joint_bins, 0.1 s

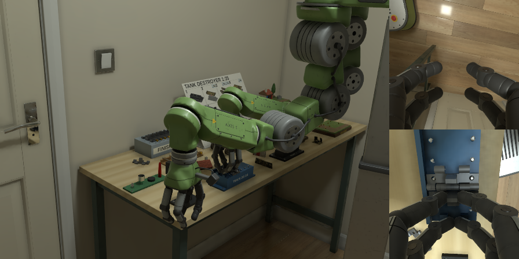R joints -48 -11 50 68 124 136 11, 366 86 66, 6 -6 -100, -96 27 -7, 9, tips 18 -14 147, 18 11 147, -18 6 146, -18 -6 146. L joints 60 -19 73 57 58 -145 -97, 282 544 135, 0 0 -100, 10 100 0, 29, tips 18 22 146, 18 -23 147, -18 -22 146, -18 22 146. Torso joints 752. Base. Camera -132 1305 658, 43 -84 -33, -88 -47 3

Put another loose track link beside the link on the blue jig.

128 128 128 128 128 128 128 21 128 127 128 128 129 128 128 129 128 128 127 128 128 128 128 128 128 128 128 59 128 128 128 128 128 128 128 128 128 128 128 128 128 128 128 128
